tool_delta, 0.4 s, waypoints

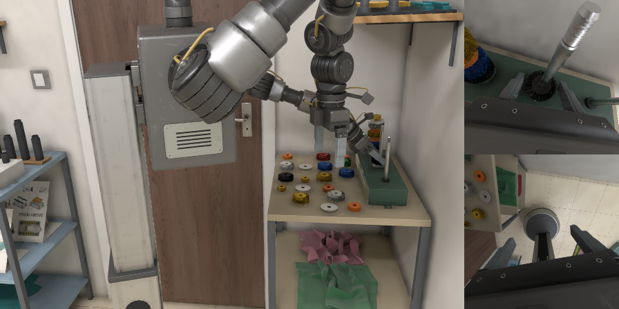R 218 372 975, 0 100 0, 20 0 -98, 110. L 507 573 1442, 74 67 -5, -7 0 -100, 69. Base. Camera 670, -1 35 94, 100 4 0

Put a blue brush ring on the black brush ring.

R500500500 L449463402516500486500 B500500500
